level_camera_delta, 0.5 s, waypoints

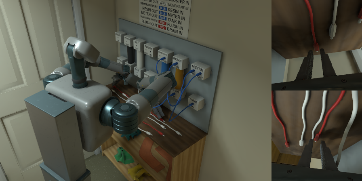R 158 1003 1305, 48 74 -47, 70 0 71, 22. L -201 1003 1766, -41 75 52, -79 0 -62, 21. Base. Camera 1042, -1 52 85, 100 2 0

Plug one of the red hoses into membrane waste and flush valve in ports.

R501522501502501503500 L499522500498499499501 B500500500
